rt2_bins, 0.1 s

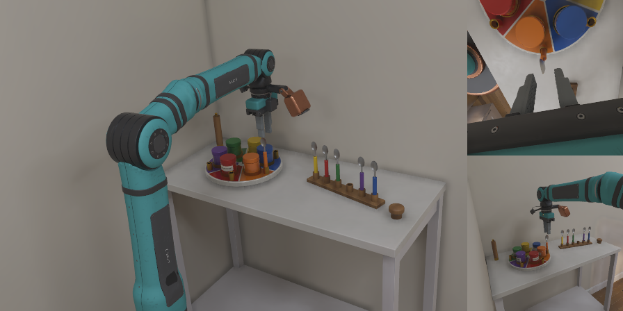R 530 -344 1031, 0 -1 -100, 75 -66 0, 28. Base. Camera -1040 -204 1690, 91 -2 -42, -7 -99 -11

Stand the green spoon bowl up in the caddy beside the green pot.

0 118 114 129 128 128 123 189 128 128 128
